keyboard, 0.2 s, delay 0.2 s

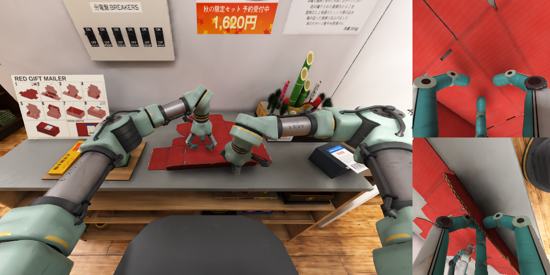R 106 456 355, 0 95 31, -86 16 -48, 1, tips 0 -7 132, 10 6 132, -6 3 131. L -19 479 472, 0 100 0, 9 0 100, 45, tips 0 31 132, 26 -15 132, -27 -16 132. Base. Head 0 42. Camera 497, 0 67 74, 100 0 0

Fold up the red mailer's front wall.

R> a1 s1 x1 thumb 0 1 -2 index -2 -1 -2 middle 3 -2 -3
